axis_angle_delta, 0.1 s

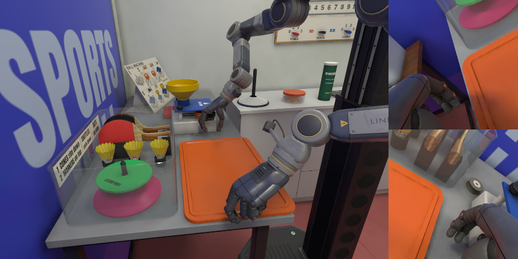R 352 -222 46, 2 5 -100, 99 -15 1, 40, tips 15 19 124, 24 74 125, 6 75 125, -10 40 66, -22 39 59. L 353 261 42, 0 -5 -100, -99 -17 0, 40, tips 15 -19 125, 23 -74 126, 6 -75 125, -10 -40 66, -21 -39 60. Base. Camera 500 651 435, -7 -91 -40, -99 10 -3

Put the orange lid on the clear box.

right position: 0.0 0.2 -1.4; rotation: 0.06 0.20 0.98 0.5; gripper: 4.0; thumb: 0.0 0.0 0.0; ring: 0.0 0.0 0.0; little: 0.0 0.0 0.0
left position: 0.0 -0.2 -1.3; rotation: -0.03 0.54 -0.84 0.7; gripper: 4.0; thumb: 0.0 0.0 0.0; ring: 0.0 0.0 0.0; little: 0.0 0.0 0.0
base: 0.0 0.0 0.0
